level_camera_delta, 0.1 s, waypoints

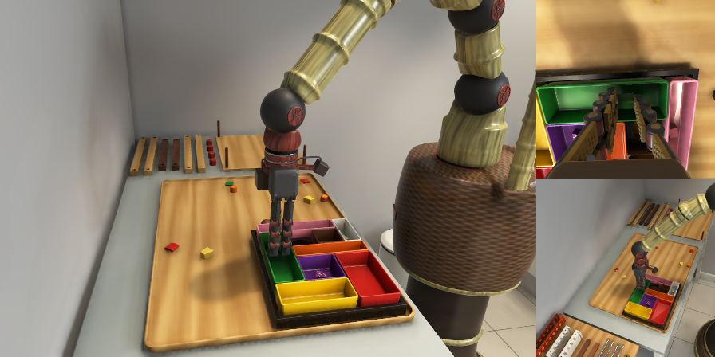R 32 460 740, 0 100 0, -18 0 98, 23. Base. Camera 1379, 1 39 92, 100 -3 0

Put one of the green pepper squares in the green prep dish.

R499516500501499500498 B500500500
